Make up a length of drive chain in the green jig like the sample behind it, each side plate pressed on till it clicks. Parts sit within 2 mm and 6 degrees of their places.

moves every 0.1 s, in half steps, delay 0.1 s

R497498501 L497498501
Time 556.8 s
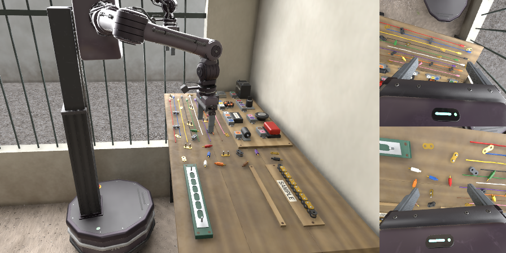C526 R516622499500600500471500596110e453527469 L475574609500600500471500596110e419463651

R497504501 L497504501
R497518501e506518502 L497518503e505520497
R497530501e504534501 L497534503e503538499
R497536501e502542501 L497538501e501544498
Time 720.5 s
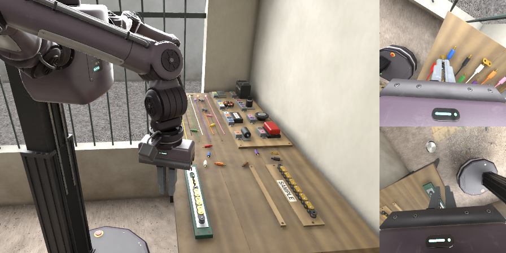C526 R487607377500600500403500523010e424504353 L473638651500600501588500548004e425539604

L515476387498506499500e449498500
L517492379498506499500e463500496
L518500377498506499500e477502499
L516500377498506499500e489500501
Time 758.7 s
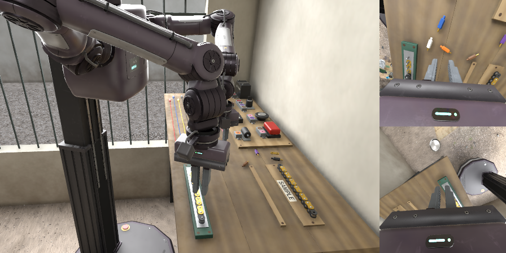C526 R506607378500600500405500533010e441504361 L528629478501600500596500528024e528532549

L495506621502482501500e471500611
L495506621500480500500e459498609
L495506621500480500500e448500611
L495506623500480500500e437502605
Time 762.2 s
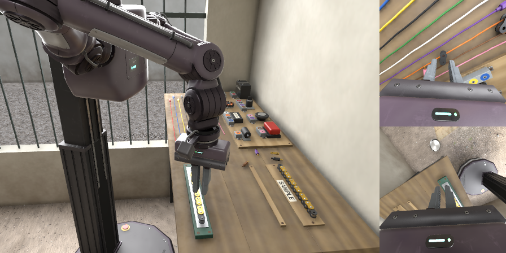C526 R506607378500600500405500533010e441504361 L522643606500600500551500586027e456540611

L498522499
L496528499
L496528501
L498522499
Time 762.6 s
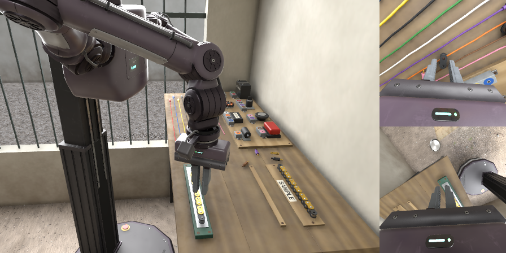C526 R506607378500600500405500533010e441504361 L522649606500600500552500586027e459540611

L498514499
L496508499
hold
L498498499
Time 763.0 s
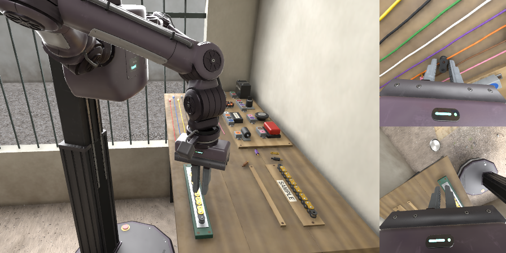C526 R506607378500600500405500533010e441504361 L522651606500600500551500586027e460540611

L498498499500500500473
hold
hold
hold
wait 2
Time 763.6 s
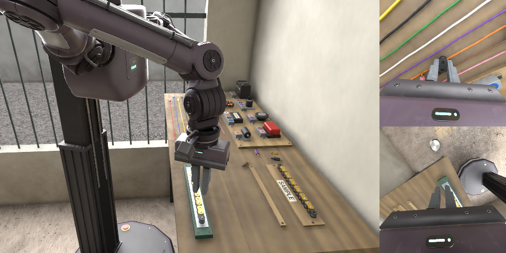C526 R506607378500600500405500533010e441504361 L522651606500600500551500586017e460540611

hold
hold
L498472499e489506501
L498446493e474508502
L493434464500508500500
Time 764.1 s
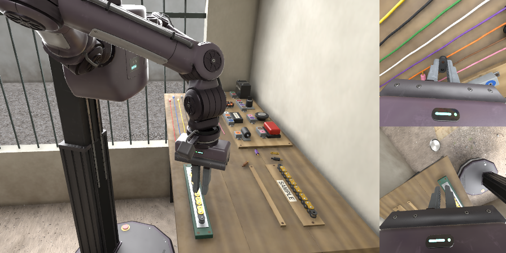C526 R506607378500600500405500533010e441504361 L522646605500600500551500586017e457541611

L488436430500516500500
L485456400500518500500
L485480381500520500500
L485494375499520502500
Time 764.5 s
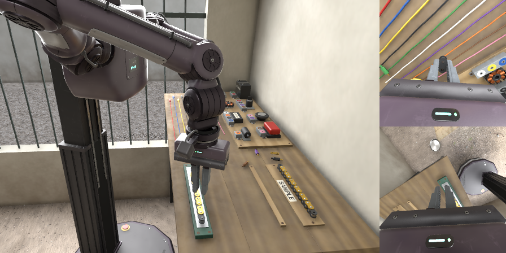C526 R506607378500600500405500533010e441504361 L520636588501600500561499579017e454540611

L483498376499520502500
L483500376500520500500
L481500375498520499500
L481498375498520499500
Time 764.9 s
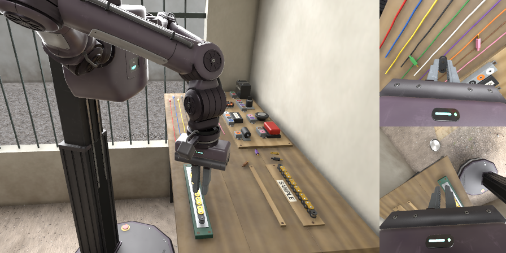C526 R506607378500600500405500533010e441504361 L517636561500600501573500569017e468539610

L483498376500520500500e623496455
L483500376500520500500e634492435
L484498377500520500500e631494417
L482498378499520502500e624496400
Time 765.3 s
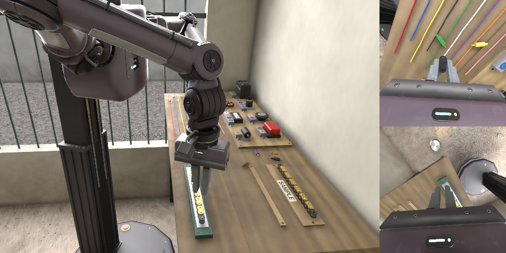C526 R506607378500600500405500533010e441504361 L514636533501600501582499557017e493539600

L481498375497520501500
L483498376498520499500
L481498375498520499500
L481498375500520500500e562508358
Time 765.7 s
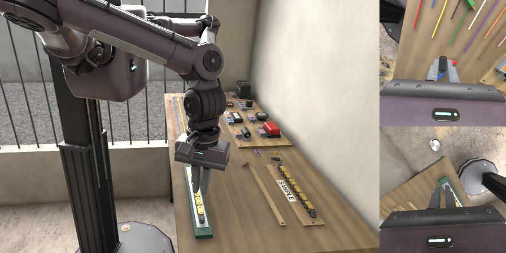C526 R506607378500600500405500533010e441504361 L510636502500600500591500542017e522540569

L483498376500520500500e549484354
L483498376498520499500e529482358
L482498378498520499500e512496369
L484500385498520499500
